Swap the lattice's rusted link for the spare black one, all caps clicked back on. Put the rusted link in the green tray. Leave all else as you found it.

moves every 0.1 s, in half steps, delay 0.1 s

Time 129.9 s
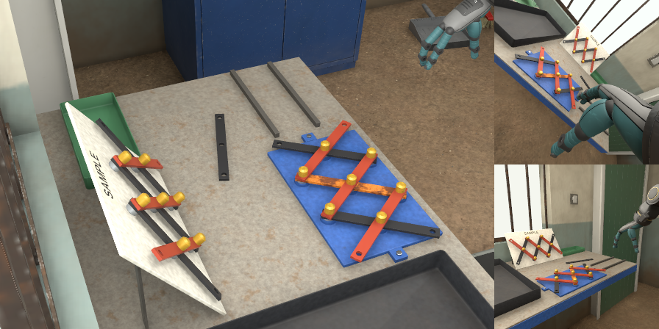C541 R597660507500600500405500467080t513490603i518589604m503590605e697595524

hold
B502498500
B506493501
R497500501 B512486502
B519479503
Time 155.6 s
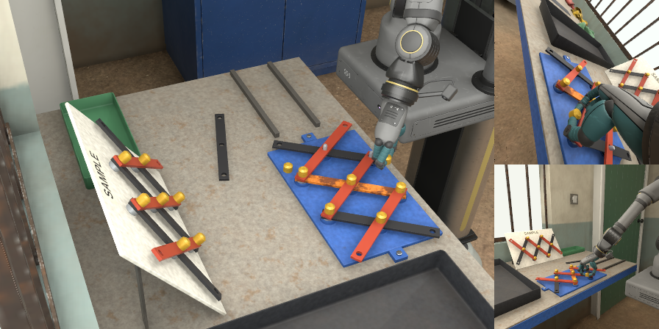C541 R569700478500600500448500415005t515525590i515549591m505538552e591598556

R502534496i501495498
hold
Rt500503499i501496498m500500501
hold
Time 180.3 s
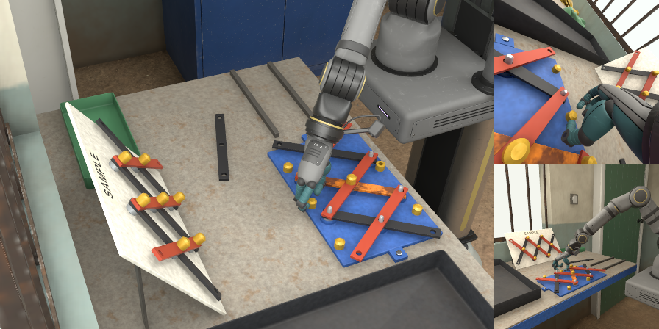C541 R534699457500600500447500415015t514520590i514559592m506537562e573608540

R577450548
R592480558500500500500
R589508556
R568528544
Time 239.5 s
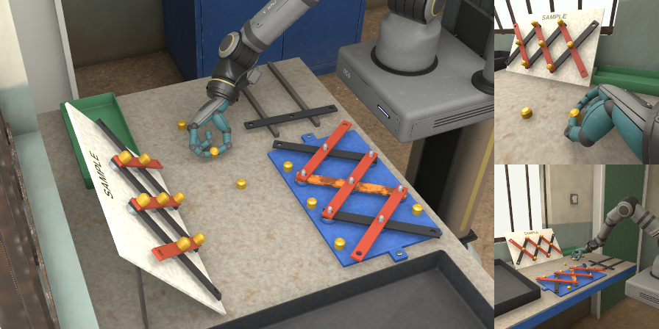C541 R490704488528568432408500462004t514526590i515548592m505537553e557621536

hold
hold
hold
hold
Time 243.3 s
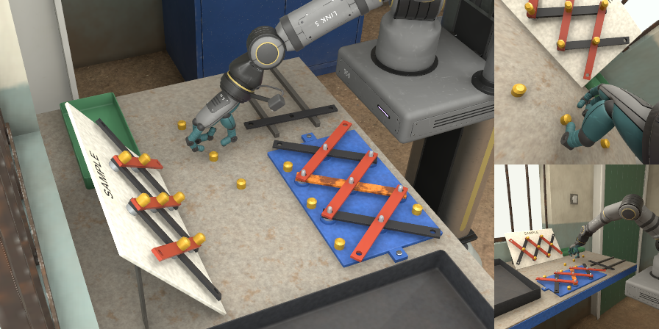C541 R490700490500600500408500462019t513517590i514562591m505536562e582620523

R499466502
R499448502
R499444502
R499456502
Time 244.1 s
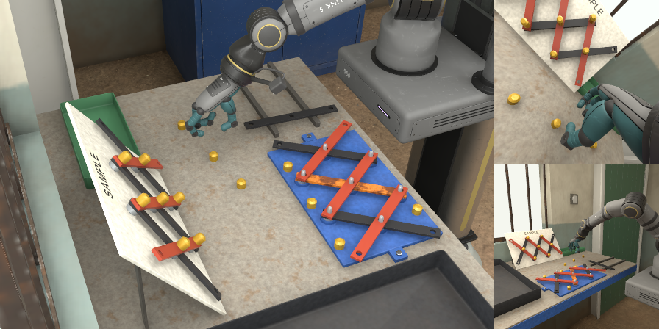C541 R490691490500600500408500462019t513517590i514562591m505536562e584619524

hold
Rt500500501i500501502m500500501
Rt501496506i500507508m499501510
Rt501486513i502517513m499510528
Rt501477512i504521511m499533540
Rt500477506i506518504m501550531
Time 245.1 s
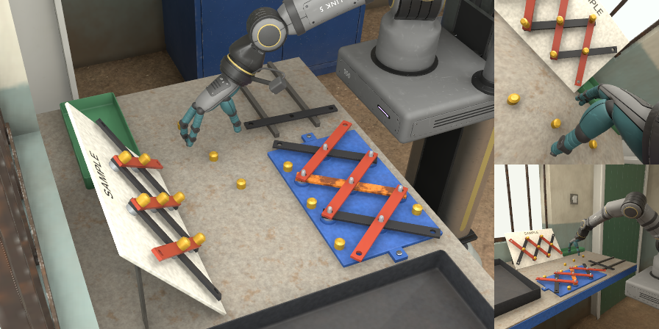C541 R490691490500600500408500462080t513490603i519586605m505588606e584619524

R511500501500486500500t500508502i501499500m500496500
R522500500500470500500t500514502i500493500m500489500
R534500499499456502500t500516501i500490500m500488500
R540500499499450502500t500512500m500488500
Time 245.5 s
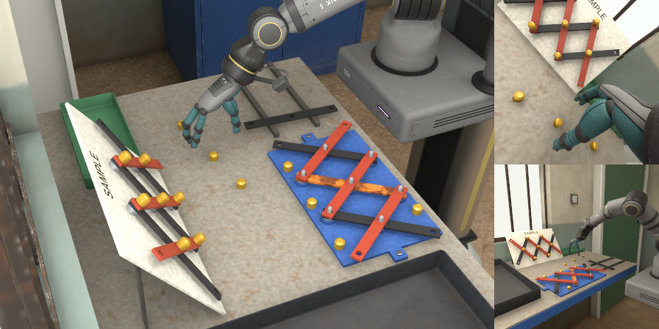C541 R492691490500600500412500452065t513502605i520578606m505580605e583615527

R543500498499448502500t500509500i500492499m500488500
R543500498499446502500t500511500i500490500m500488500
R541500498499446502500t500506500i500489500m500488500
R541500498499446502500t500504500i500490500m500495500
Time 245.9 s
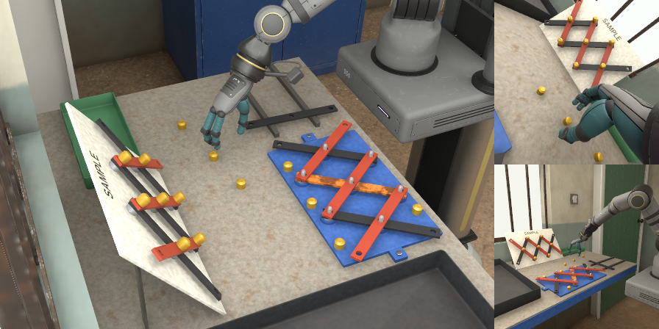C541 R499691489498600499429498430040t513513605i520567606m505566605e581609536

R541500498499446502500t500503500i500495500m500496500
R541500498498446504500t500503500i500497500m500498500
R541500498498446504500t500500499m500499500
R541502498499448502500t501510498i500494499m500494499
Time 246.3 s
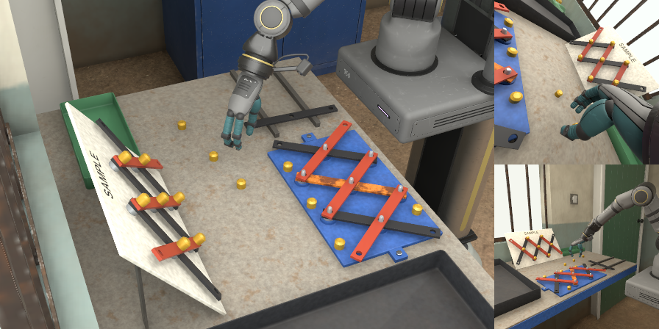C541 R505691488497600498451497413033t513516605i520561606m505562605e578606541

R541500498499448502500t500502500i500500499m500499500
R541502498499448502500i500501500
R540502499497448501500
R540502499497446501500
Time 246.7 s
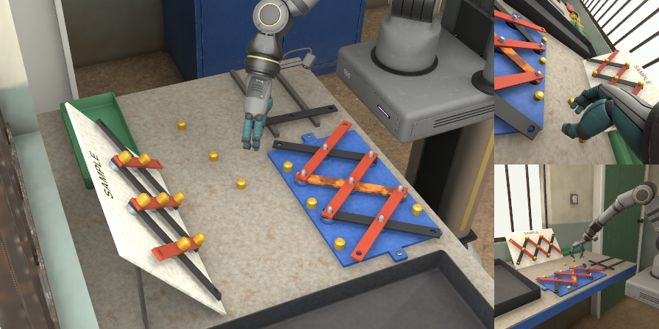C541 R511692488496600497477496403030t513518605i520561605m505560605e577605543

R540502499499446502500m500501500
R541500498499446502500
R541500498499448502500
R541500498500448500500
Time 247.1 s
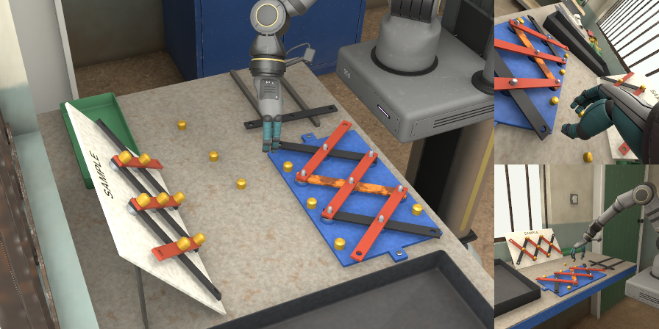C541 R518692487496600495504496400030t513518605i520561605m505561605e576605543

R541502498500448500500
R540502499499446502500
R543502498499446502500
R543502498499446502500
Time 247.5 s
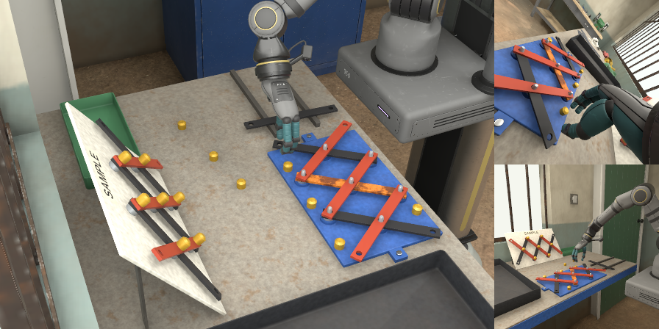C541 R524692487497600494532495405031t513518605i520561605m505561605e575606543

R540502499499448502500
R540502499499448502500
R540502499499448502500
R541500498499448502500
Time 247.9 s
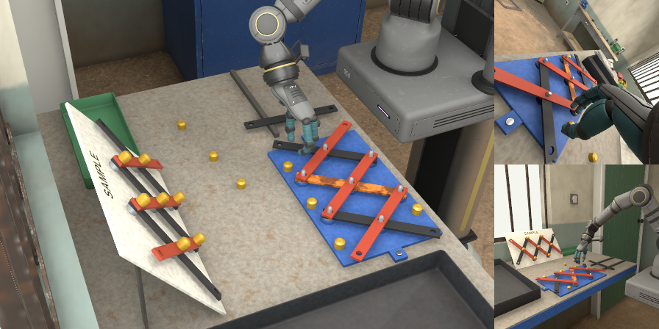C541 R530693486497600493556496418031t513518605i520561605m505561605e574607541

R541502498499448502500
R539502497499448502500
R534510499499452502500
R529522499500456500500
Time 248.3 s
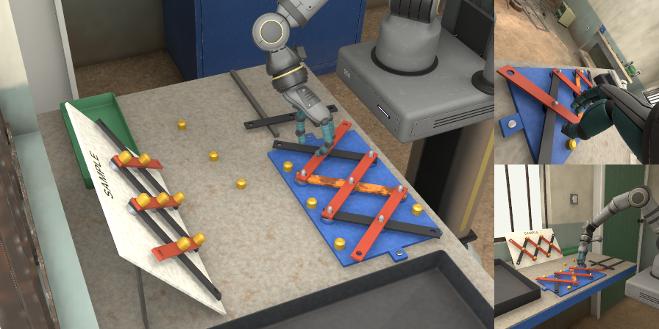C541 R537693486498600492576496436031t513518605i520561605m505561605e573609539

R520532501500470500500
R511536501
R504528502
hold
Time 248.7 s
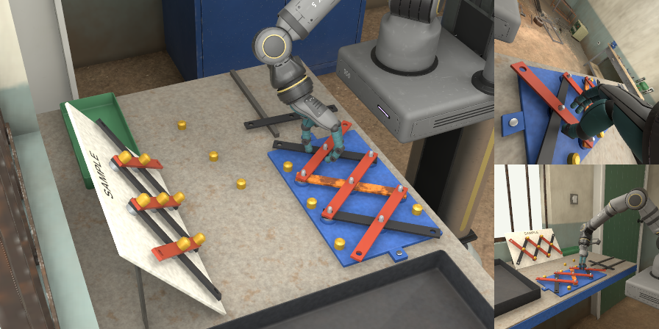C541 R539698485499600492584496446031t513518605i520561605m505561605e572611537

hold
hold
hold
R501500503t500503500i500497500m500497500
R503498504498498499500t500505500i500494500m500495500
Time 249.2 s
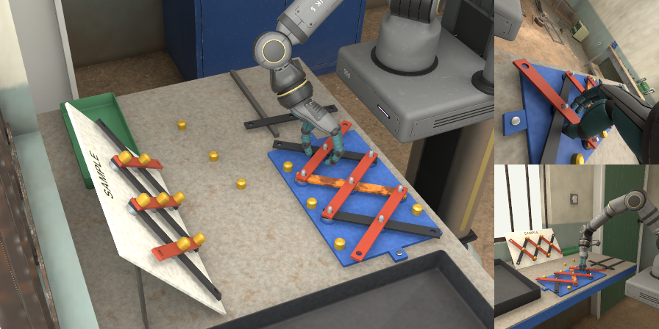C541 R539699486499600492584496446029t512518605i520561606m505561605e572611536

Rt501505500m500495500
R501498503t501505500i500494500m500495500
R499500502500500500500t500504500i500494500m500495500
Rt500504500i500494500m500495500
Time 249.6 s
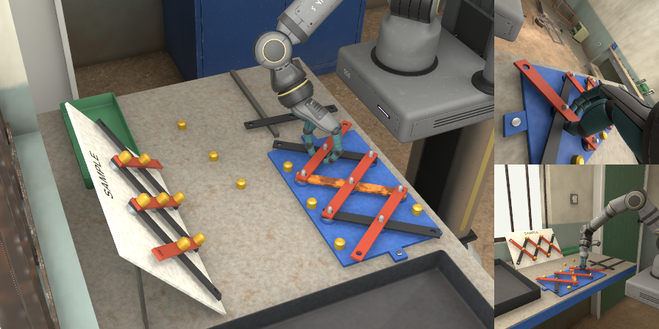C541 R540699486499600491585496447017t513524605i520554606m505554605e572611537

Rt500499500i500499500m500495500
Rt501506499i500496499m500498499
Rt502516495i499492497m500495497
Rt503525490i498488495m500491495
Rt503526489i497487495m499489495
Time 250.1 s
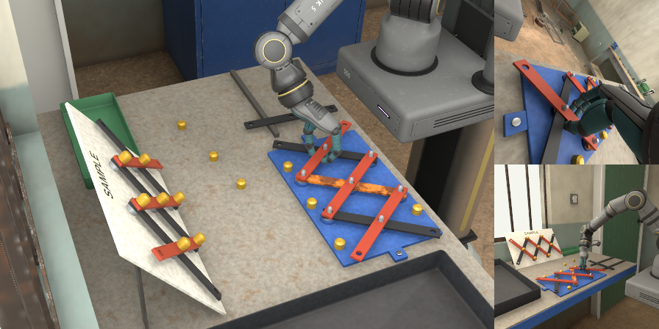C541 R540699486499600491585496447014t513525605i520551606m505552605e572611536

hold
Ri498486495m499488495
hold
Rt504524490
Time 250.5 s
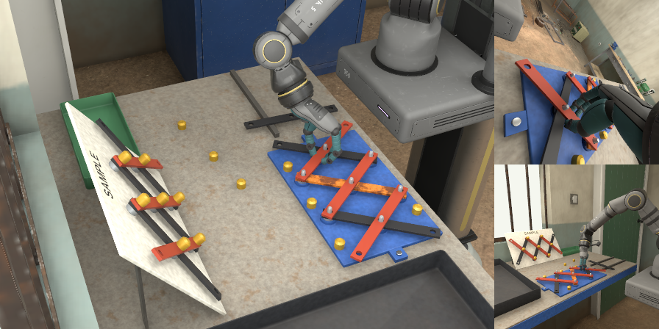C541 R540699486499600491585496447013t513526604i520552606m505552605e572611536

hold
Rt504524490
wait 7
R499494502506500496500
R498488499512500494500
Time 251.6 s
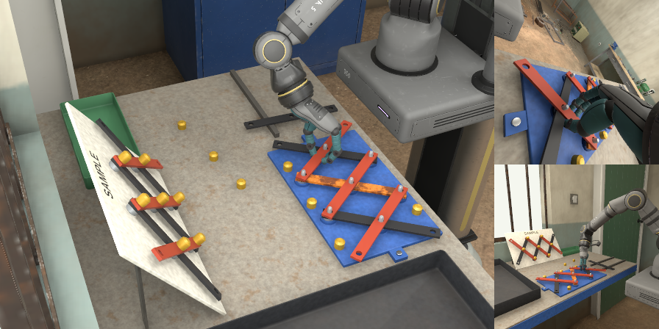C541 R540699486499600492585496447013t513526604i521552606m506552605e572611536

R498482499516498490500
R498476499519498487500
R498472499
R497468501510500494500
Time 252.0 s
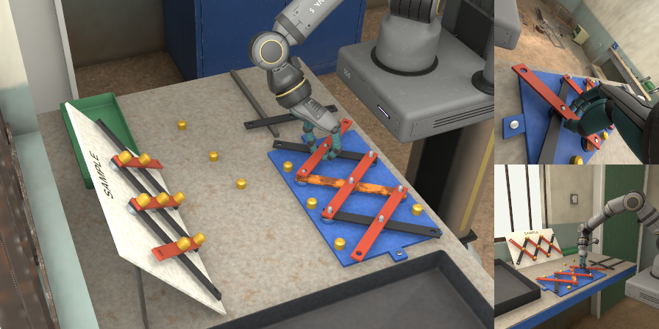C541 R540696486505600501585496447013t513526604i521552606m506552605e571613534

R499466502
R499466502
hold
hold
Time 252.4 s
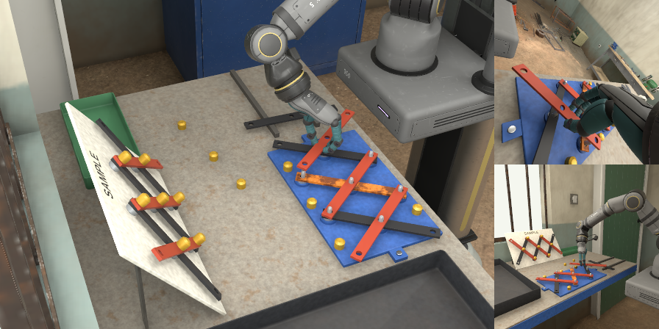C541 R540691486506600502585496447013t514526604i521552606m506552605e571612535

R499494502
hold
hold
hold
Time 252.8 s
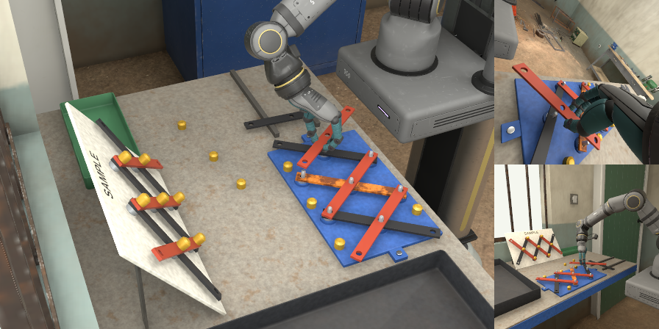C541 R540691486506600502585496447013t514526604i521552606m506552605e571612535

R493498514500504500500
R485498531500508500500
R476498555500512500500
R466498575502516501500
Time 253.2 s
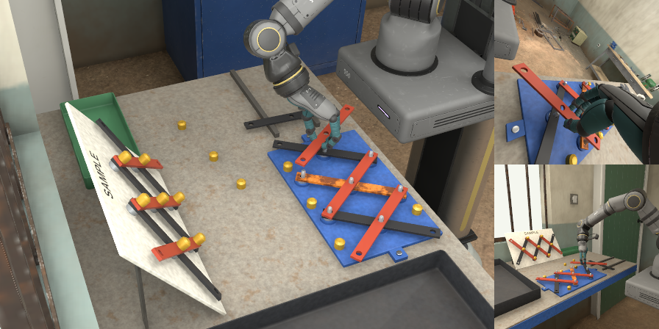C541 R538691489506600502583496444013t514526604i521552606m506552605e571611537

R458498597501522503500
R450498614501526503500
R444498626501530503500
R443498632501530503500
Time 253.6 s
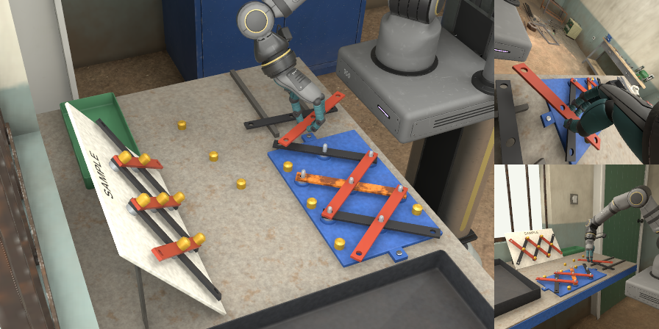C541 R531691504505600502576497435013t514526604i521552606m506552605e571607543

R441498636501532503500
R441498636500532504500
R441498636500532504500
R441498636501532503500
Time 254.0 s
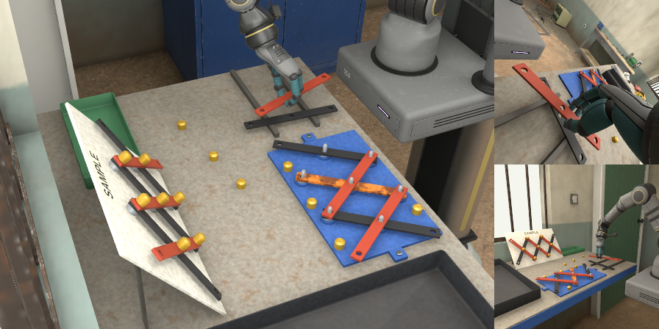C541 R523691525503600501564498423013t514526604i521552606m505552605e569605550

R441498636501530503500
R441500636501530503500
R441502632501530503500
R446508623501530503500
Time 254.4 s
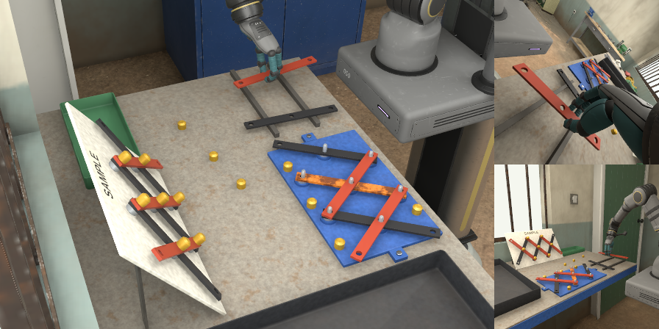C541 R514691545502600500550499414013t514526604i521552606m505552605e564606555

R460530592501524503500
R476550559501520503500
R489558528
R495552511
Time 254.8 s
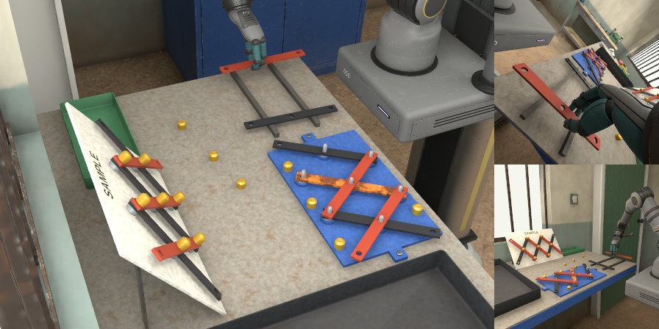C541 R509697557501600500540500408013t514526604i521552606m505552605e558609556

R498534504
hold
R500506500
hold
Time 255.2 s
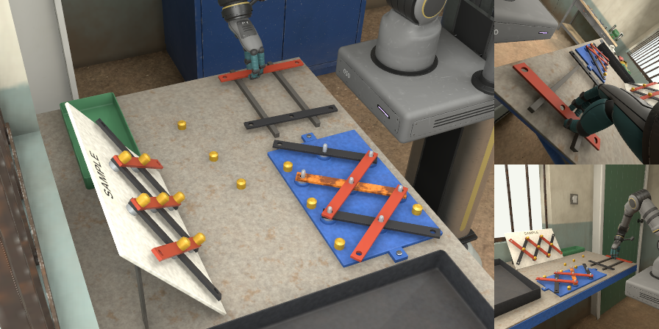C541 R509701557500600500539500408013t514526604i521552606m505552605e556611556

hold
hold
hold
hold
R501500498
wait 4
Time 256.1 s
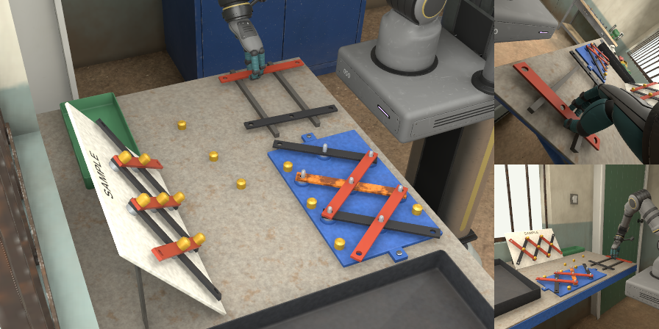C541 R509701557500600500539500408013t514526604i521552606m505552605e556611556

Rt502513496i499493498m500494498
Rt501500500i500499500m500499500
Rt500499500i500501500m500501500
Rt500499500i500502500m500502500
Rt500499500i500503500m500503500
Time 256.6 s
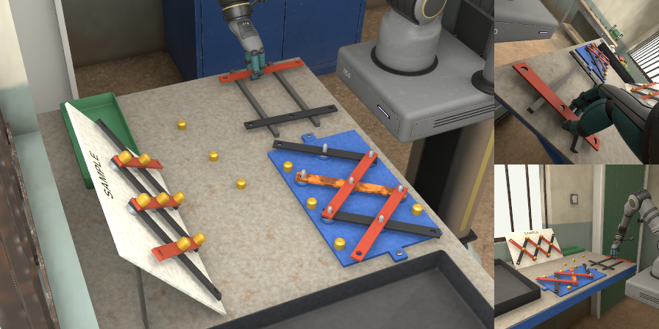C541 R509701557500600500539500408017t514523605i521553606m506553605e556611556

Rt500498500i500503500m500503500
Rt499493500i499508500m500508500
Rt499494500
hold
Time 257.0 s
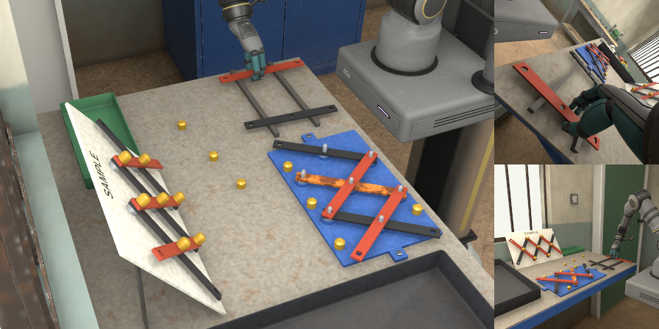C541 R509701557500600500539500408029t513518605i521560606m506560605e556611556

hold
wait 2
R499492502
R499476502
R499454502
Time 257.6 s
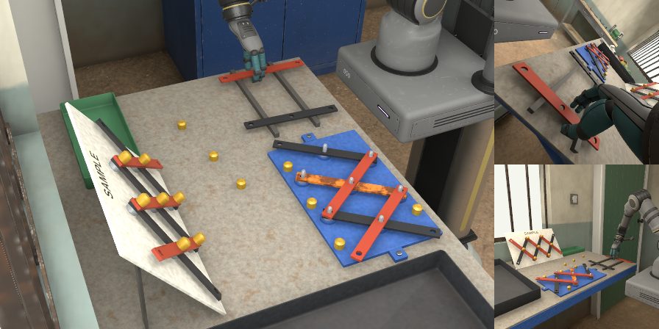C541 R509700557500600500539500408032t513517605i520562606m506562605e556610556

R498432499
R498416499
R500404500
R500406500
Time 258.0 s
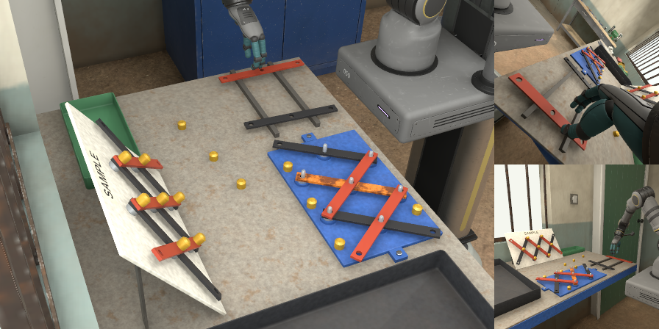C541 R509689557500600501539500408032t513517605i520562606m506562605e561606558

R500414500
R499434502
hold
hold
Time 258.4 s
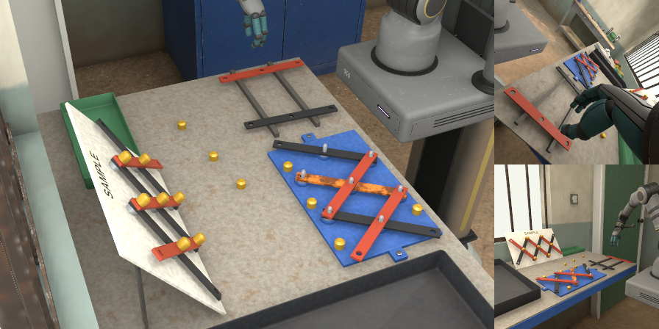C541 R509678557500600501539500408032t513517605i520562606m506562605e566603560

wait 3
R498500499
R497502496501502503500
R493506492502504505500
R487510485505506509500
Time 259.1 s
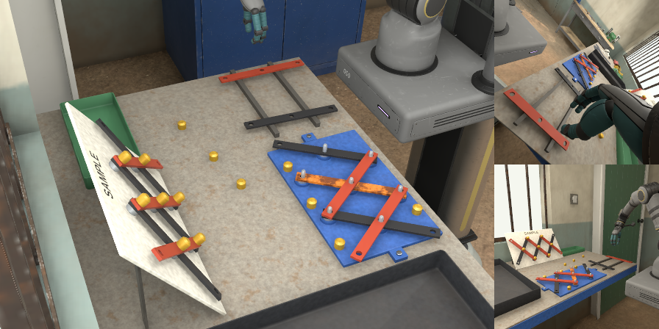C541 R508677557500600501539501408032t513517605i520562606m506562605e566603560

R478516476505510513500
R472520466507512519500
R464522459508516524500e519490502
R461522448509520528500e525488508
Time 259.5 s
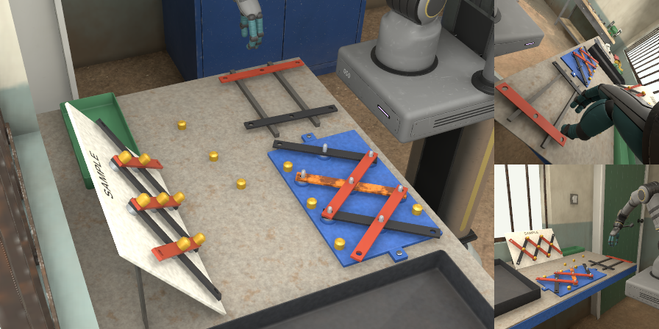C541 R505680553493600504534506406032t513517605i520562606m506562605e568603559

R455520441509524533500e530486512
R452516433508528539500e532486511
R451510426506532543500e537484511
R450500419503536548500e540482513
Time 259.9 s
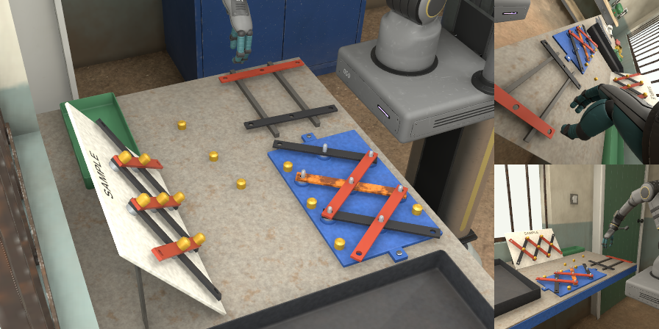C541 R498683544477597510520515403032t513517605i520562606m506562605e572601561

R454488411500540551500e541484515
R456472401494542555500
R463454391486544557500
R476436380476548559500
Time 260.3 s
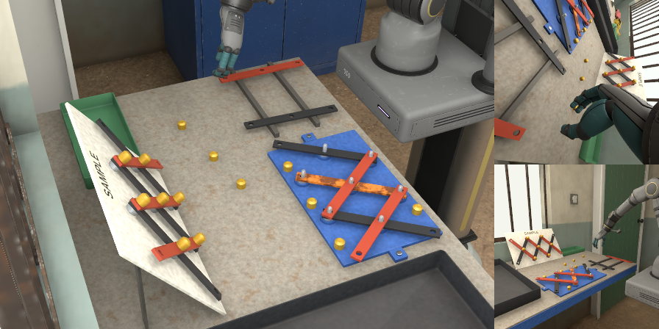C541 R490681531456588518496518402032t513517605i520562606m506562605e578598562

R491422371467550560500
R511408370459552558500
R532398378452552554500
R549390388444556548500
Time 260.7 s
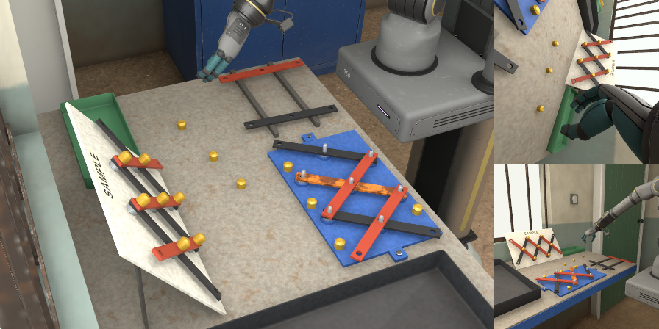C541 R488670512436574519468497405032t513517605i520562606m506562605e584597564

R561392396431566538500
R567416401421576517500
R570456405414582494500
R579498409417584474500
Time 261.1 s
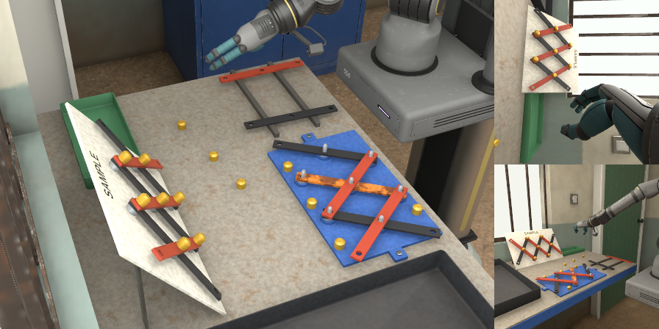C541 R496654496429568517443459429032t513517605i520562606m506562605e587597562

R590532414424580459500
R610554420436576454500e500526416
R629568426447570448500e509528418
R643574433456566448500e518530422
